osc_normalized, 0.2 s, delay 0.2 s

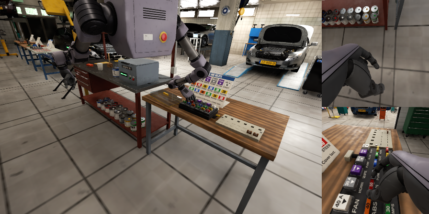R 63 -564 89, -1 -52 -85, -100 9 -5, 20, tips 15 22 124, 23 71 126, 5 43 74, -11 40 66, -27 38 60. L 598 259 217, -46 34 -82, -51 65 56, 24, tips 15 -20 124, 23 -73 125, 5 -44 74, -11 -40 66, -27 -38 59. Base. Camera -659 474 631, 65 -61 -46, -67 -75 4

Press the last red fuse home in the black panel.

[-0.003, -0.003, 0.002, 0.060, -0.017, -0.037, 0.88, 0.000, 0.042, 0.000, -0.007, -0.043, 0.000, 0.000, 0.000, 0.000, 0.000, 0.000, 0.000, 0.000, 0.000, 0.000, 0.000, 0.000, 0.000, 0.000, 0.000, 0.000, 0.51, 0.000, 0.000, 0.000, 0.000, 0.000, 0.000, 0.000, 0.000, 0.000, 0.000, 0.000, 0.000, 0.000, 0.000, 0.000, 0.000, 0.000, 0.000]
